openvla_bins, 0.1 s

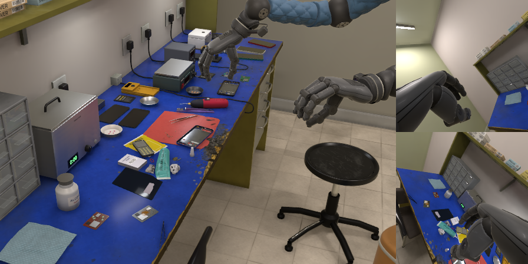R 64 -170 1393, -2 88 48, -99 5 -14, 50, tips 17 14 124, 27 80 125, 6 81 125, -16 81 121. L 236 -36 1017, -68 72 15, 65 51 56, 28, tips 17 -25 123, 26 -69 124, 6 -70 124, -15 -73 121. Camera 1616, 3 -88 -48

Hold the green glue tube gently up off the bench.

111 120 127 128 132 132 135 128 128 128 128 128 128 128 128 128 128 128 128 114 120 119 124 123 140 89 128 128 128 128 128 128 128 128 127 128 128 128
